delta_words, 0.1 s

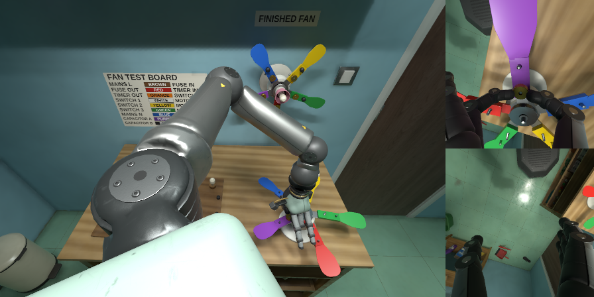R 538 326 -121, 0 100 0, -44 0 90, 126, tips 0 -75 145, 23 74 147, 0 74 147, -23 74 147. L 239 660 351, 3 100 -6, -26 7 96, 17, tips 0 19 129, 23 -103 128, 0 -15 129, -23 -101 131. Base. Head 64 42. Camera 777, 0 67 74, 100 0 0

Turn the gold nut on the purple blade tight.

R up 1 L left 3 down 2 near 1 cw 29 close 15t500486492i500500500m500520488r500498499 B500500500
